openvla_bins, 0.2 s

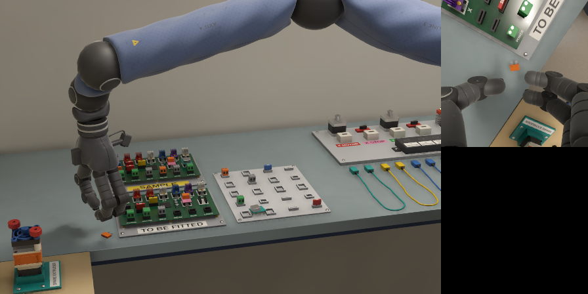R -249 135 1530, 2 92 40, 62 30 -73, 25, tips 0 -24 159, 15 23 160, -15 23 160. Base. Camera 774, -1 -92 -39

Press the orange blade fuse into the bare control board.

128 148 137 131 128 126 29 128 130 129 128 125 128 128 125 128 128 128 128
